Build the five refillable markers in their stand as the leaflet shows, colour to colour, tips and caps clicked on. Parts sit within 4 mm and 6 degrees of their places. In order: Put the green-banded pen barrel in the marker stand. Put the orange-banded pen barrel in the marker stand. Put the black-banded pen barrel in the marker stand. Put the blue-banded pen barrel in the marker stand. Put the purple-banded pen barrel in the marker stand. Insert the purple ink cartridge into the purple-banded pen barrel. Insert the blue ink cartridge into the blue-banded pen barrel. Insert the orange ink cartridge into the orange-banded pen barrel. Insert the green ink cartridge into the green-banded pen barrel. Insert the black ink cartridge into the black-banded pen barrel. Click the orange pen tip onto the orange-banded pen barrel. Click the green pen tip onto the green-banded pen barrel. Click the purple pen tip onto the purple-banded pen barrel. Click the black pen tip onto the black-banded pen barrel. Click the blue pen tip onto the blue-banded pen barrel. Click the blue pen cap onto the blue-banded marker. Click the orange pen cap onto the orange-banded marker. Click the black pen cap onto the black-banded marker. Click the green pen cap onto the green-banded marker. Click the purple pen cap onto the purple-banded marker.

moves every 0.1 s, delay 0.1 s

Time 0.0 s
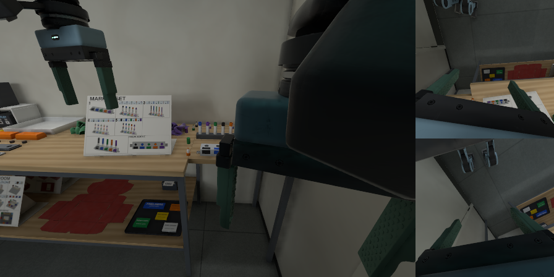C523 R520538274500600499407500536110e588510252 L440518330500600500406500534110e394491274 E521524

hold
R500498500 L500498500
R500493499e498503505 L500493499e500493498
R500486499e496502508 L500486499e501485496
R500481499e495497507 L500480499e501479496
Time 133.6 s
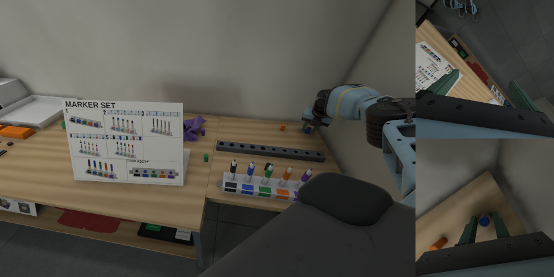C542 R630629404513597522587500451034e606553320 L374512256500600500415500448110e396484187 E469542

R500500500
R500500500500500500466
R500500500
hold
hold
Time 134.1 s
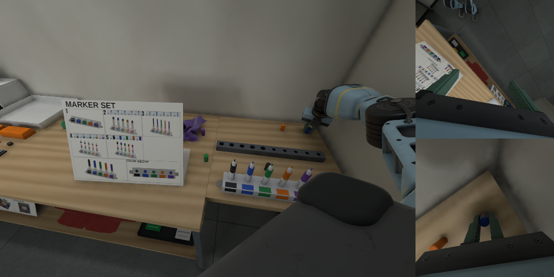C542 R630629404513597523587500451019e606553320 L374512256500600500415500448110e396484187 E469542

R500498500
R499489500
R494479499
R480474497500501500500e514478491
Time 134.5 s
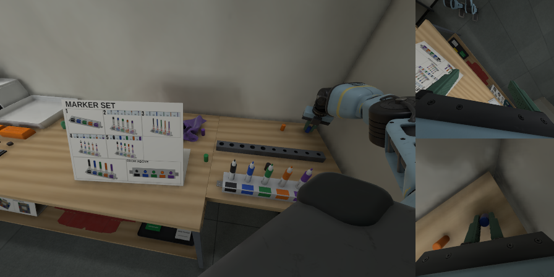C542 R629626404513597523587500451019e607552319 L374512256500600500415500448110e396484187 E469542

R465474495500502500500
R455479494500503500500
R451485493500504500500
R449488494499504500500
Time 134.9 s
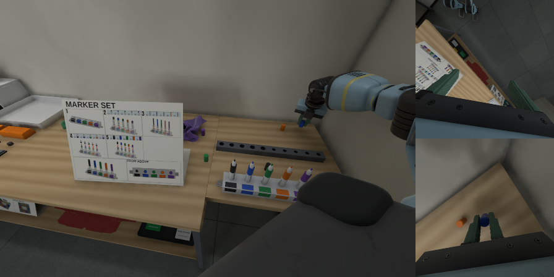C542 R611615402514596522585500448019e613543315 L374512256500600500415500448110e396484187 E469542

R449488494499504500500
R449488493500504500500
R449488491500504501500
R450488487500504501500e491490507
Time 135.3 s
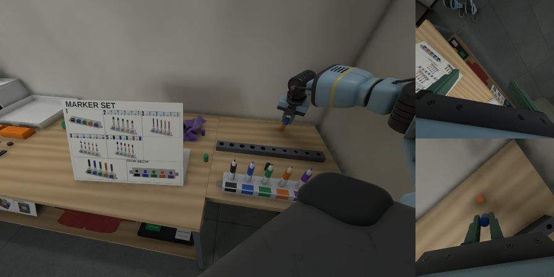C542 R589610398515597521582500442019e610540317 L374512256500600500415500448110e396484187 E469542

R451488484500504500500
R453487479499504500500
R455487475499504500500
R459487470500504500500
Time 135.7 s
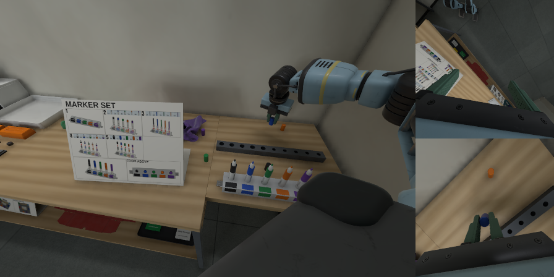C542 R571605391516597520579500438019e607537319 L375512256500600500415500448110e396484187 E469542

R463487466500504500500e497492500
R467487462499504501500e499490499
R470488458499504501500
R475489455499504500500
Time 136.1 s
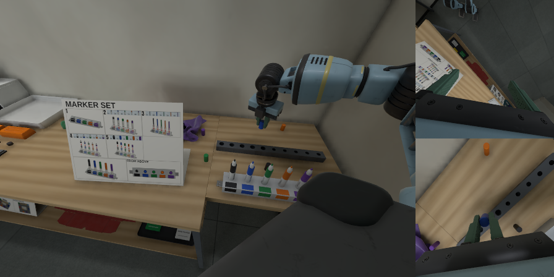C542 R554599374517597519574500433019e607533319 L375512256500600500415500448110e396484187 E469542

R479489453499504500500
R481489452499504500500
R483489451499504500500
R484489450499504500500
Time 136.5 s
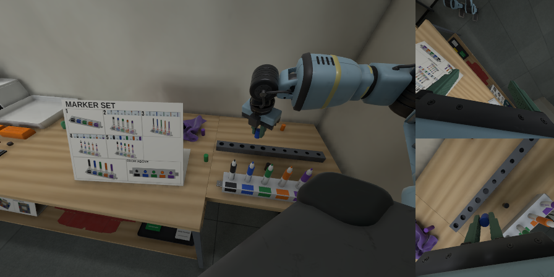C542 R546594353519596518570500429019e607532318 L374512256500600500415500448110e396484187 E469542

R484490450499504500500e496490501
R484491452499504500500
R485493456499504500500
R488499467
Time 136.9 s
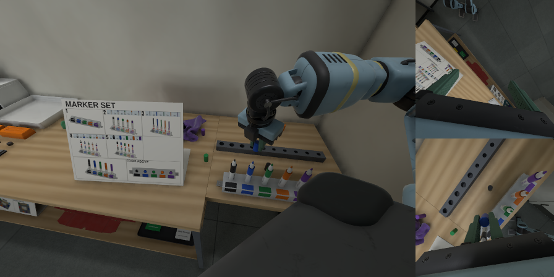C542 R539590333520596517566500425019e604528319 L375512256500600500415500448110e396484187 E469542

R493505480
R497505491
hold
hold
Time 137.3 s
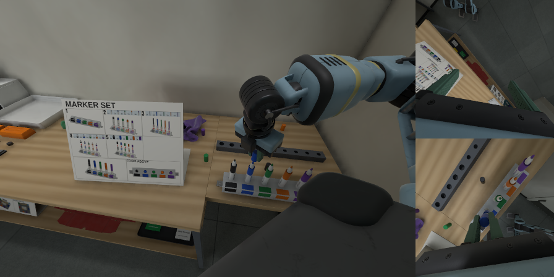C542 R537591328520597517565499424019e602528321 L375512256500600500415500448110e396484187 E469542

hold
R499507499
R498514499
R499518499
R500519500
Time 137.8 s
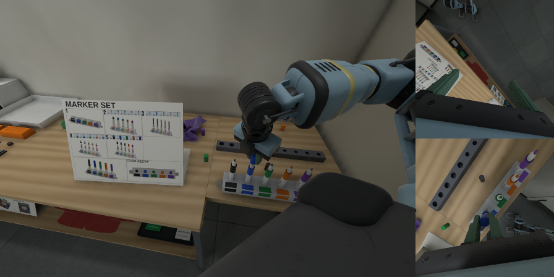C542 R537596327520597516565499424019e601529322 L375512256500600500415500448110e396484187 E469542

R500519501e499503502
R501516501
R501511500
R501508500
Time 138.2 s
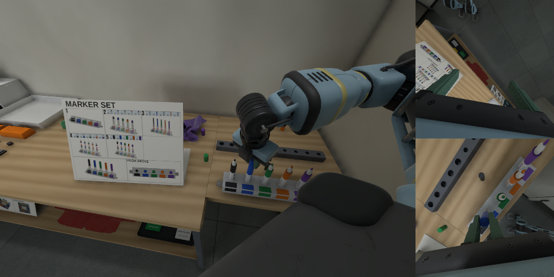C542 R537600328520596517566500424019e601530323 L375512256500600500415500448110e396484187 E469542

R501499501
R501490500
R500489500
hold
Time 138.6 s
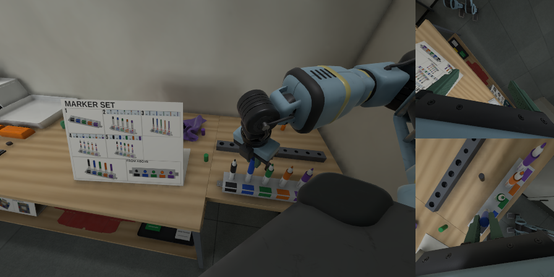C542 R537597327520597516566499424019e601529321 L375512256500600500415500448110e396484186 E469542

R500498500
hold
hold
hold
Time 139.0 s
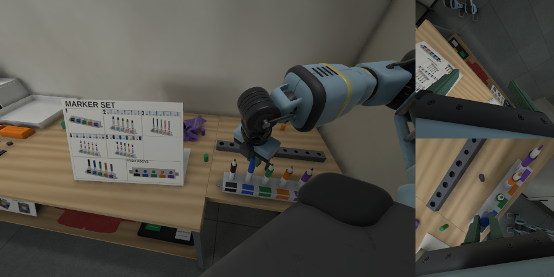C542 R537597327520597516566499424019e601529321 L375512256500600500415500448110e396484187 E469542

hold
R499506500
R499511500
R500509500
hold
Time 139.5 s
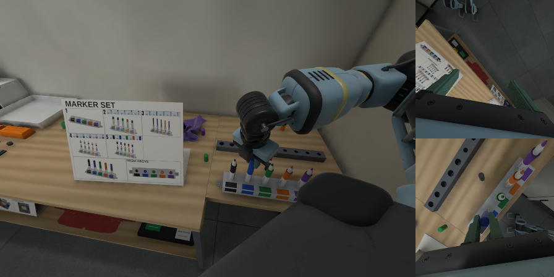C542 R537600327520597516565499424019e601530322 L375512256500600500415500448110e396484187 E469542

hold
hold
R500501500500500500515
hold
hold
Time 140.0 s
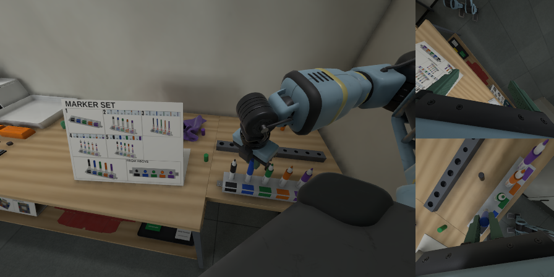C542 R537600327520597516566499424033e601530322 L375512256500600500415500448110e396484187 E469542

R500500500
R500498500
R500488500
R502477504
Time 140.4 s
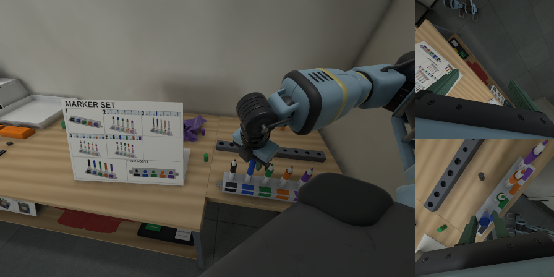C542 R537599327520597516566499424034e601530322 L375512256500600500415500448110e396484187 E469542

R509474517500499500500
R517480532500497500500e519499488
R522493543500495500500e520504488
R523506548500495500500
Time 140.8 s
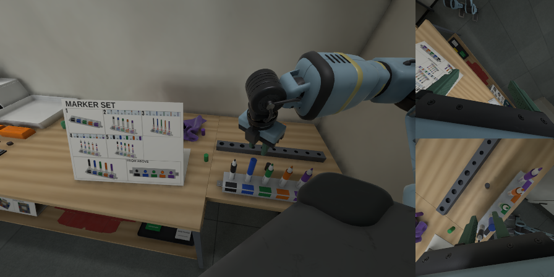C542 R543590339519597517569499427034e608530318 L375512256500600500415500448110e396484187 E469542

R524513548500495500500
R525515548501495500500
R526515547501494500500
R528515546501494500500
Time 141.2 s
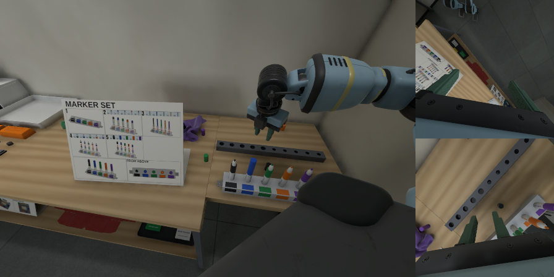C542 R552595357518597518573499432034e612534316 L375512256500600500415500448110e396484187 E469542

R530515546501495500500e504504497
R531516544501495500500e500501500
R532516543501495500500e499504502
R534516541501494500500e498506503
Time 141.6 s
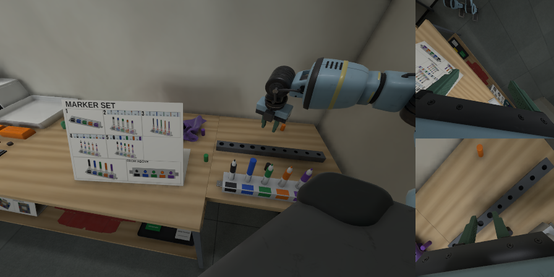C542 R567603379515597520579500439034e613537315 L375512256500600500415500448110e396484187 E469542

R537516539501494500500
R538515538501495500500
R538515537500495500500
R538515536500495500500
